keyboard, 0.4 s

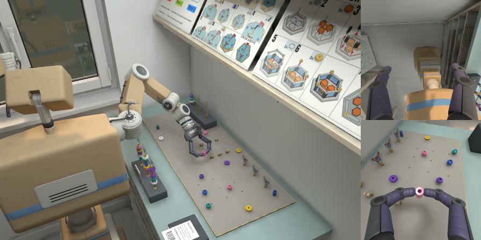R 68 926 1075, 44 66 -61, -81 0 -59, 13, tips 0 -18 130, 0 12 130. L -733 681 1149, 0 100 0, 91 0 42, 126, tips 0 75 146, 0 -74 147. Base. Camera 1001, -3 56 83, 100 5 0

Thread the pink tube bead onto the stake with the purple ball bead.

R> a19 r24 w93 q15 x13 thumb 0 4 -1 index 0 -5 -2
